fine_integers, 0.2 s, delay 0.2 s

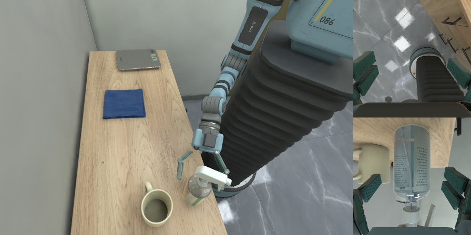R 522 -159 884, 86 25 -44, -28 96 0, 107. L 553 212 1004, 0 0 -100, 0 -100 0, 120. Camera 716 -206 1374, -59 -18 -79, -44 89 13
52195,-15901,88438,-2861,20115,1752,10682,55254,21192,100384,31414,20,-22,12000

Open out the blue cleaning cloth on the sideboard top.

46745,-17514,91814,-2846,20100,1734,10670,55209,21181,100433,31419,24,-11,11999
